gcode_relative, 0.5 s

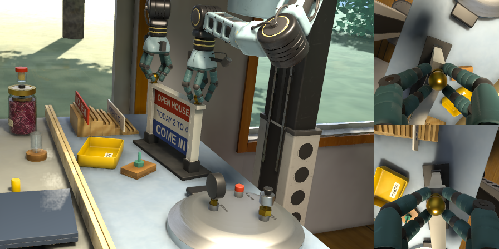R 317 -194 242, 0 0 -100, -99 -12 0, 15, tips 19 -15 131, 19 16 131, -19 15 131, -19 -15 131. L 276 73 244, 0 0 -100, 88 47 0, 14, tips 19 16 131, 19 -15 131, -19 -15 131, -19 16 131. Base. Camera 826 1220 556, -39 -87 -30, -92 39 8

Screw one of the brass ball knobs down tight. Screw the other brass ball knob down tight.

T1 G91 G1 X0.3 Y0.0 Z-0.1 A0.1 B0.1 C-1.9 S6.4
T1 M100 (thumb) 0.0 3.5 0.0
T1 M100 (index) 0.0 -5.1 0.0
T1 M100 (middle) 0.0 -4.9 0.2
T1 M100 (ring) 0.0 3.9 -0.1
T2 G91 G1 X-0.8 Y0.4 Z0.7 A0.0 B0.1 C-2.1 S6.3
T2 M100 (thumb) 0.0 -5.6 0.0
T2 M100 (index) 0.0 3.9 -0.4
T2 M100 (middle) 0.0 3.5 0.1
T2 M100 (ring) 0.0 -3.9 0.0
